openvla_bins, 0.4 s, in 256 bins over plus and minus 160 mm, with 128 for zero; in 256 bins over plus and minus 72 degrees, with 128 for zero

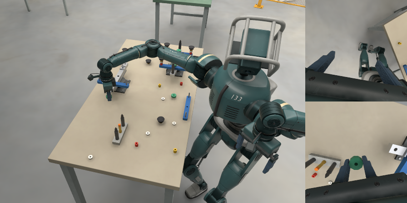R -246 -28 1403, -1 74 67, -23 -65 72, 33. L 346 194 866, 0 74 67, -53 -57 63, 110. Base. Camera 1065, 1 -74 -67

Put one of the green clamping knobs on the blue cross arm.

128 92 95 129 128 128 0 128 128 128 128 128 128 255 128 128 128
